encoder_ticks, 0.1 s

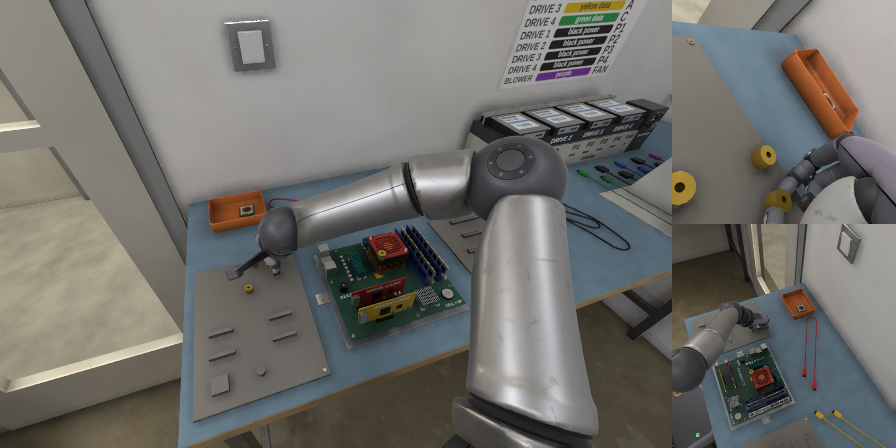R joints 132 40 39 111 72 46 -100, 537 -130 -2, 0 0 -100, 100 -5 0, 4, tips 14 26 90, 15 49 92, 6 36 56, -8 34 50. Torso joints 652. Base. Head -30 42. Camera 123 -43 476, 64 -37 -67, -50 -87 0
3549,2499,2491,3315,2870,2577,907,4,14,26,90,15,49,92,6,36,56,-8,34,50,652,0,0,2048,1706,2525

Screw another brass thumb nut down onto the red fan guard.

3561,2502,2494,3316,2885,2582,894,0,15,30,88,16,46,90,6,36,55,-8,34,50,652,0,0,2048,1705,2525
